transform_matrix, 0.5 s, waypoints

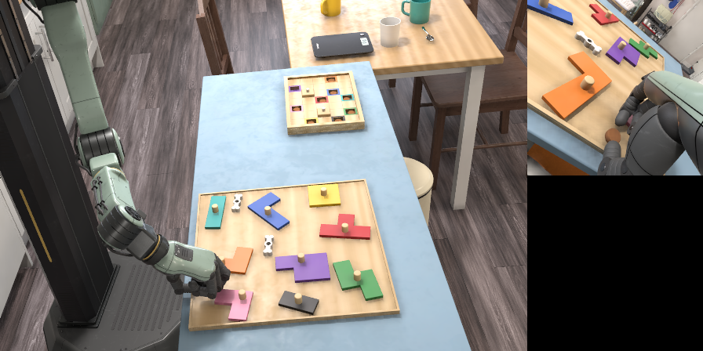R 435 -461 811, 2 0 -100, 99 12 2, 14, tips 22 33 129, 23 80 131, 8 52 90, -13 49 79. Base. Camera 747 -1364 1848, -13 78 -61, 99 9 -9
matrix: -0.120 0.993 0.017 0.435 0.993 0.120 0.003 -0.461 0.001 0.017 -1.000 0.811; gripper: 0.014; thumb: 0.022 0.033 0.129; index: 0.023 0.080 0.131; middle: 0.008 0.052 0.090; ring: -0.013 0.049 0.079
base: 0.000 0.000 0.000

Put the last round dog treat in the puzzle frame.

matrix: -0.120 0.993 0.018 0.435 0.993 0.120 0.000 -0.461 -0.002 0.018 -1.000 0.811; gripper: 0.006; thumb: 0.022 0.038 0.129; index: 0.023 0.075 0.131; middle: 0.008 0.052 0.089; ring: -0.013 0.049 0.080
